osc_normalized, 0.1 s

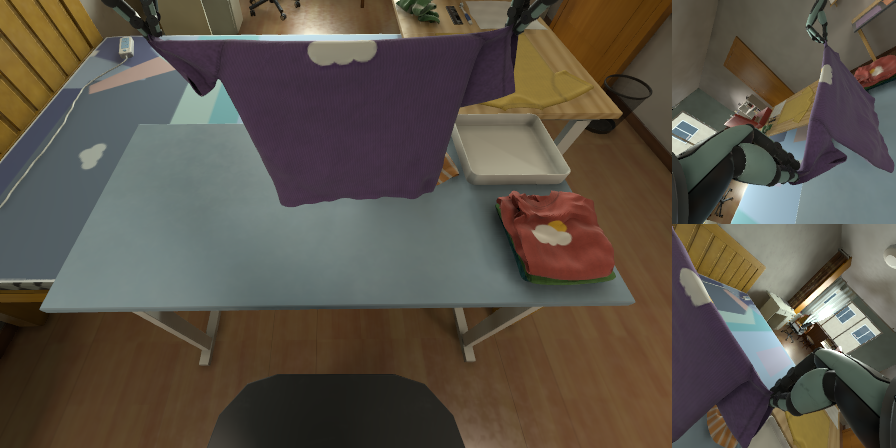R 527 -217 1207, 16 6 -99, 93 34 17, 0, tips 12 33 105, 18 40 105, 3 37 105. L 526 227 1201, 12 -12 -99, -70 69 -17, 0, tips 13 -35 106, 21 -42 105, 3 -42 106. Base. Head 0 50. Camera 125 -1 1371, 55 0 -83, 0 -100 0

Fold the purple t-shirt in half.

[0.000, 0.000, 0.000, 0.000, 0.000, 0.000, 1.00, 0.000, 0.000, 0.000, 0.000, 0.000, 0.000, 0.000, 0.000, 0.000, 0.000, 0.000, 0.000, 0.000, 0.000, 0.000, 1.00, 0.000, 0.000, 0.000, 0.000, 0.000, 0.000, 0.000, 0.000, 0.000, 0.057, 0.170, 0.002, 0.000, 0.000]
